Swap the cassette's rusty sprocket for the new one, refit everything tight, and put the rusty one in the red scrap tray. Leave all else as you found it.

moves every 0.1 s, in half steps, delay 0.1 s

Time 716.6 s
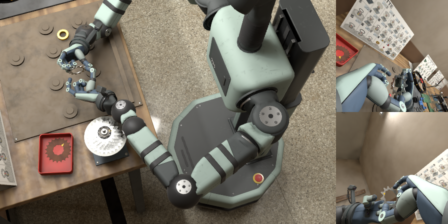C568 R440851425541479412417450473029t513511591i513569592m505538554r492536548e483852515 L441851421469500595582450527038t513495596i513425597m505464562r492466555e520833326

L513500468
L510500476
hold
L504498497
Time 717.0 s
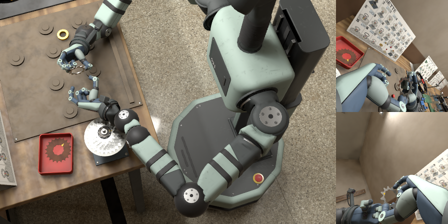C568 R440851425541479412417450473029t513511591i513569592m505538554r492536548e483852515 L443852415469500595582450527038t513495596i513425597m505464562r492466555e523833323

hold
hold
R505498495507500503500 L508474485
R505498493515500506500 L515450465
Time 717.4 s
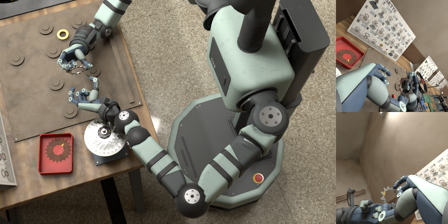C568 R440851424542480411418450472029t513511591i513569592m505538554r492536548e483851516 L443849414469500595582450527038t513495596i513425597m505464562r492466556e524832321

R507496493522500509500 L524436447
R509498491526500510500 L531430440498502502500
R508496489528500510500 L533444442489506508500
R506496489532500511500 L532466450480510513500
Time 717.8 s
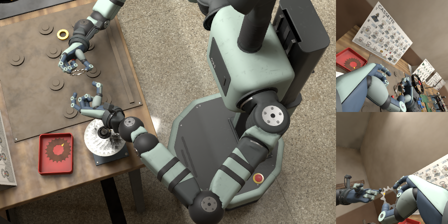C568 R441852422542499409421451463029t513511591i513569592m505538554r492536548e484843520 L449836402471502596584453527038t513495596i513425597m505464562r492466556e534823314

R506498489534500511500 L535480456475512518500
R508498487534500511500 L538490457473512521500e546498474
R508496487534500511500 L539494455473514521500
R508496487534500511500 L541496455473514521500
